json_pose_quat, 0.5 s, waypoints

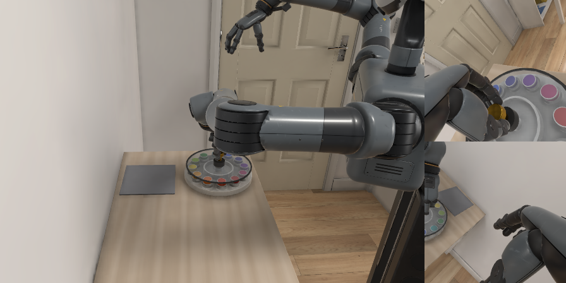R 490 -338 369, 1 0 -100, 82 57 1, 96, tips 17 -13 122, 29 106 123, 6 107 125, -18 107 121. L 491 -52 95, 4 0 -100, 18 98 1, 23, tips 19 -27 123, 25 -66 124, 6 -67 124, -13 -42 57. Base. Camera 234 920 666, 25 -85 -47, -95 -30 4
{"right": {"position": [0.490, -0.338, 0.369], "rotation": [0.003, 0.463, 0.886, 0.003], "gripper": 0.096, "thumb": [0.017, -0.013, 0.122], "index": [0.029, 0.106, 0.123], "middle": [0.006, 0.107, 0.125], "ring": [-0.018, 0.107, 0.121]}, "left": {"position": [0.491, -0.052, 0.095], "rotation": [0.020, 0.091, 0.996, 0.001], "gripper": 0.023, "thumb": [0.019, -0.027, 0.123], "index": [0.025, -0.066, 0.124], "middle": [0.006, -0.067, 0.124], "ring": [-0.013, -0.042, 0.057]}, "base": [0.000, 0.000, 0.000]}

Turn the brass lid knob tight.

{"right": {"position": [0.492, -0.340, 0.368], "rotation": [0.001, 0.463, 0.887, 0.003]}, "left": {"position": [0.495, -0.053, 0.092], "rotation": [0.013, 0.578, 0.816, -0.003], "gripper": 0.008, "thumb": [0.016, -0.049, 0.116], "index": [0.024, -0.057, 0.121], "middle": [0.006, -0.057, 0.121], "ring": [-0.013, -0.043, 0.056]}}
